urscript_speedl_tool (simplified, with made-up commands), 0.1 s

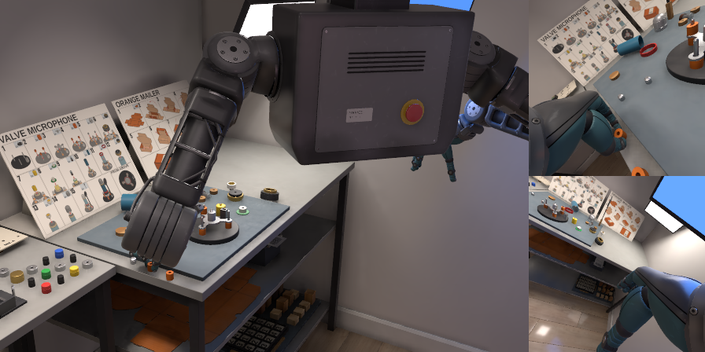R 493 570 1516, 0 100 0, -73 -1 68, 96, tips 15 -12 123, 21 106 124, 4 106 125, -13 107 122. L -257 720 1227, 0 100 -1, 73 0 -68, 5, tips 16 -31 124, 17 -58 125, 6 -43 71, -10 -40 63. Base. Camera 738, 1 37 93, 100 -3 0

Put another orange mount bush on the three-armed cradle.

right: speedl(in_tool([0.000, 0.000, 0.000, 0.00, 0.00, 0.00]), a=5)
right: rq_move(0)
right: set_thumb([0.000, 0.000, 0.000])
right: set_index([0.000, 0.000, 0.000])
right: set_middle([0.000, 0.000, 0.000])
right: set_ring([0.000, 0.000, 0.000])
left: speedl(in_tool([0.010, 0.002, -0.124, 0.00, 0.00, 0.00]), a=5)
left: rq_move(255)
left: set_thumb([0.000, 0.000, 0.000])
left: set_index([0.000, 0.000, 0.000])
left: set_middle([0.000, 0.000, -0.012])
left: set_ring([0.000, 0.000, -0.010])
set_base([0.000, 0.000, 0.00])
